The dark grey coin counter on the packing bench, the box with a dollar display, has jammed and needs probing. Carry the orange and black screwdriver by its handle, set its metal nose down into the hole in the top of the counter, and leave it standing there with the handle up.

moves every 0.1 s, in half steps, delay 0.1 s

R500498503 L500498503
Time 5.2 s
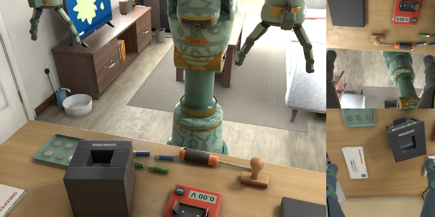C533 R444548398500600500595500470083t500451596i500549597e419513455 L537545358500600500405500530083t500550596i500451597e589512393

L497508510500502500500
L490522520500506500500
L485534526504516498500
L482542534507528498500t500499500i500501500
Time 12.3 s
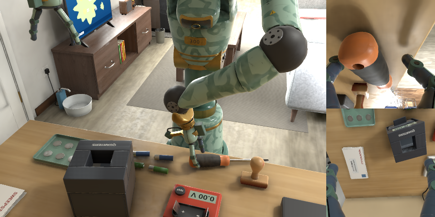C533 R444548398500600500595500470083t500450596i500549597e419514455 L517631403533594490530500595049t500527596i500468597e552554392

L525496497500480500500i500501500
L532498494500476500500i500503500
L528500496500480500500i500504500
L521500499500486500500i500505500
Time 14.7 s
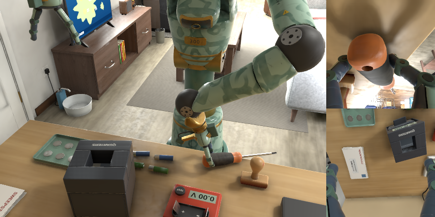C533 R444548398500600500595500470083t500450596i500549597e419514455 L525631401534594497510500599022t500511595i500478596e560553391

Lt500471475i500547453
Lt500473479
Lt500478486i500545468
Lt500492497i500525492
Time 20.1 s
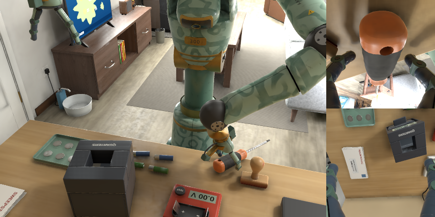C533 R444548398500600500595500470083t500450596i500549597e419514455 L534631399528594520443500582045t500527596i500472597e574554393

Lt500497500i500505500
Lt500496500i500505500
Lt500495500i500505500
Lt500495500i500505500
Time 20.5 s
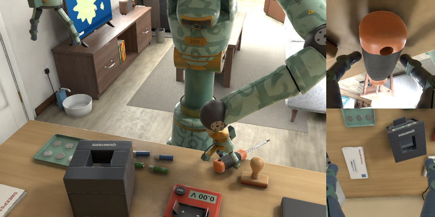C533 R444548398500600500595500470083t500450596i500549597e419514455 L534631399528594520443500582036t500523596i500477597e574554393

Lt500495500i500505500
Lt500495500i500506500
Lt500494499i500510498
Lt500481493i500528487
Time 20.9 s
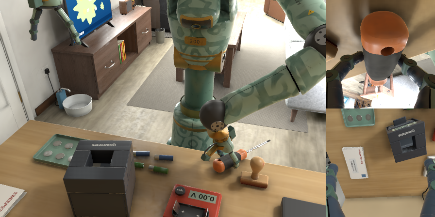C533 R444548398500600500595500470083t500450596i500549597e419514455 L534631399528594520443500582030t500520597i500480597e574554393

Lt500470483i500540471
Lt500468479i500542465
Lt500467479i500542465
Lt500468480
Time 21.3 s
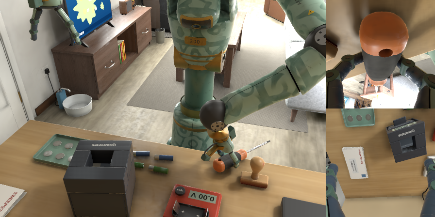C533 R444548398500600500595500470083t500450596i500549597e419514455 L534631399528594520443500582026t500518596i500481596e574554393

Lt500469480
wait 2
L492484497
L480466490498500503500
L464444485492500511500
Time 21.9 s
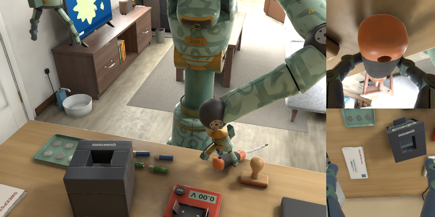C533 R444548398500600500595500470083t500450596i500549597e419514455 L533628398527594519443500582025t500517595i500481596e574553393

L453428482485500519500
L449420481482502527500
L446418482483506529500e504456488
L446418482484508528500e498456489
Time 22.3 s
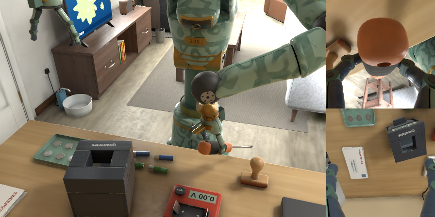C533 R444548398500600500595500470083t500450596i500549597e419514455 L522613393512599508444500583025t500517595i500481596e575546390

L446418482484510528500
L446418482484510528500
L446418482484510528500
L446418482487510528500
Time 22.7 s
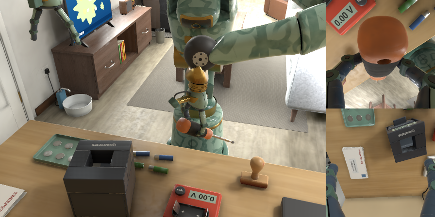C533 R444548398500600500595500470083t500450596i500549597e419513455 L508593388488599494451499587025t500517595i500481596e574536388

L446418482487510528500
L445418480485510529500
L445420480487510530500
L442426481489508532500
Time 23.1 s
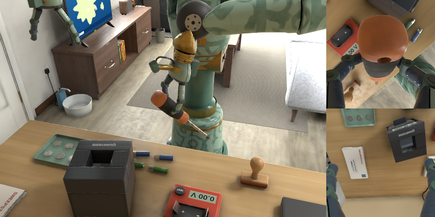C533 R444548398500600500595500470083t500450596i500549597e419513455 L495575383465593486458498591025t500517595i500481596e572530387

L440430480487508533500
L440438480487508533500
L442446481489508532500
L442456484489508532500
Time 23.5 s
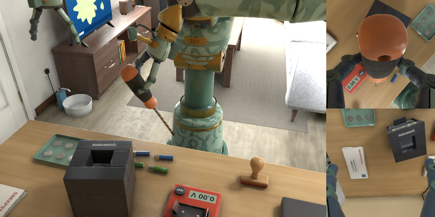C533 R444548398500600500595500470083t500450596i500549597e419513455 L480561378443580482465497594025t500517595i500481596e568528386

L442468484489508534500e478508499
L442482484489508534500
L444494485490506533500
L447506487491506531500
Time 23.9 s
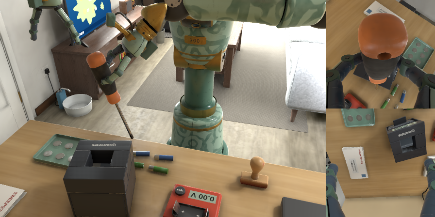C533 R444548398500600500595500470083t500450596i500549597e419513455 L467557374424562480471496596025t500517595i500481596e563532386

L454516490493506530500
L468516496494504521500
L483512499498502513500
L493506502
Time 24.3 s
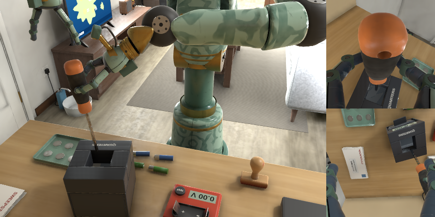C533 R444548398500600500595500470083t500450596i500549597e419513455 L459559373415548480475496597025t500517595i500481596e559539387

hold
hold
hold
L504510501
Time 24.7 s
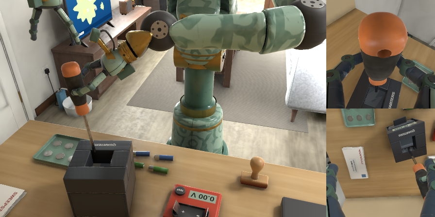C533 R444548398500600500595500470083t500450596i500549597e419513455 L458560373414547480475495597025t500517595i500481596e558540387

L504524501
L506540502498500499500
L506552502
L503558502
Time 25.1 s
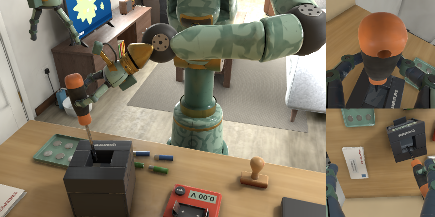C533 R444548398500600500595500470083t500450596i500549597e419513455 L458567372414547480475496597025t500517595i500481596e558543388

L503560502
L503560502
L503560502
L503554502
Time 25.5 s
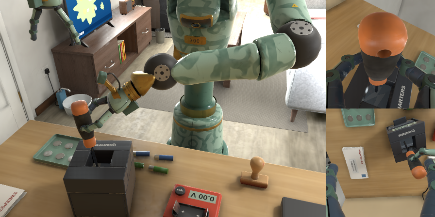C533 R444548398500600500595500470083t500450596i500549597e419513455 L458581372414547480475496597025t500517595i500481596e557551391

L503546502
L503532502
L503518502
L503506502
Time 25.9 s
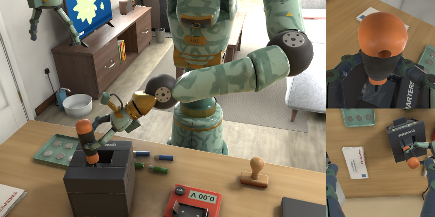C533 R444548398500600500595500470083t500450596i500549597e419513455 L458590372414547480475496597025t500517595i500481596e556557393

hold
hold
L504500505501500498500
L504502505
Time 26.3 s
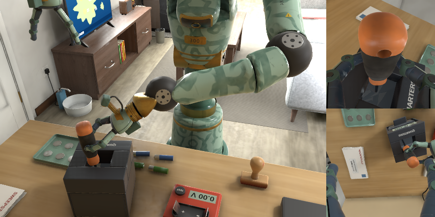C533 R444548398500600500595500470083t500450596i500549597e419513455 L458591372415548480475496597025t500517595i500481596e556557394

L504504505
L503506502
L503506502
L503506502
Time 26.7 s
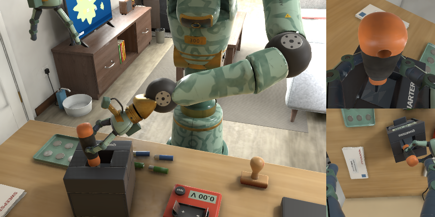C533 R444548398500600500595500470083t500450596i500549597e419513455 L458592372414548480475496597025t500517595i500481596e556557394

L503498502
hold
hold
hold
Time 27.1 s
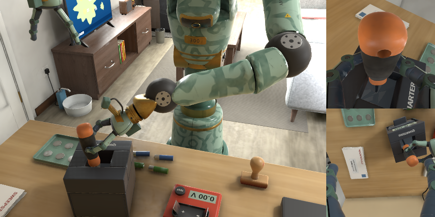C533 R444548398500600500595500470083t500450596i500549597e419513455 L458592372415548480475496597025t500517595i500481596e556557394

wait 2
Lt500472484i500540469
Lt500486495i500523491
Lt500501500i500500501
Lt500502500i500498500
Lt500504500i500496500
Lt500509500i500492499
Lt500509501
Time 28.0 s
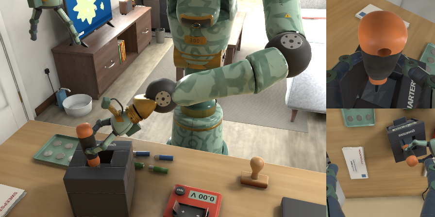C533 R444548398500600500595500470083t500450596i500549597e419513455 L458592372415548480475496597033t500521596i500477597e556557394

Lt500506501i500495500
hold
L509494504t500509500i500491500
L520488507t500505500i500498500
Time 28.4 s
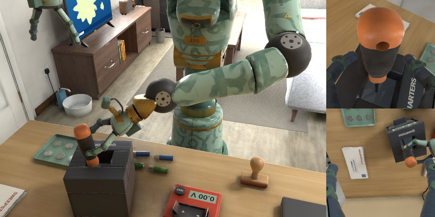C533 R444548398500600500595500470083t500450596i500549597e419513455 L459592373415548480475496597050t500531597i500470597e556557394

L536478509t500510500i500490500
L550468513t500504500i500498500
L558462516500502500500t500509500i500489500
L561460516t500505500i500496500
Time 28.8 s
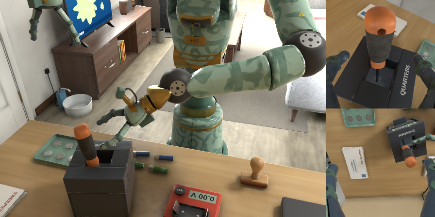C533 R444548398500600500595500470083t500450596i500549597e419513455 L468586375415548481475496597067t500540597i500462597e567556393

L561458516t500508500i500489500
L556460515t500504500i500496500
L546468512t500505499i500493499
L530476510
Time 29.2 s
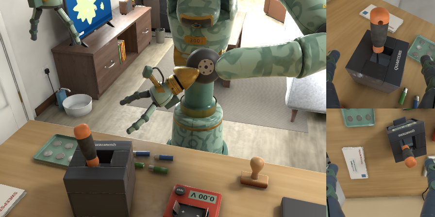C533 R444548398500600500595500470083t500450596i500549597e419513455 L479579377415548481476496597082t500547597i500454597e577552393

L515486507t500502500
Li500499500
L503498502
hold
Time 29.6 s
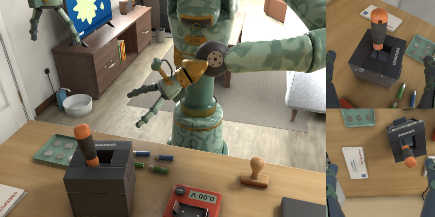C533 R444548398500600500595500470083t500450596i500549597e419513455 L482576378415548481476496597083t500550596i500450597e581551394

hold
hold
hold
hold
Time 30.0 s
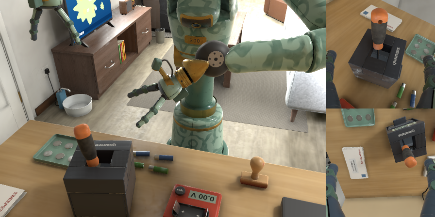C533 R444548398500600500595500470083t500450596i500549597e419513455 L482576378415548481476496597083t500550597i500451597e582550394

hold
hold
hold
hold
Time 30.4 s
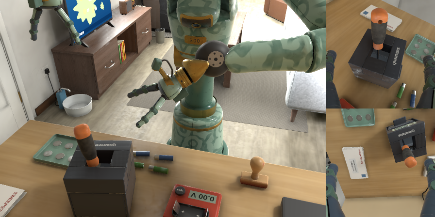C533 R444548398500600500595500470083t500450596i500549597e419513455 L482576378415548481476496597083t500550597i500451597e582550394

done
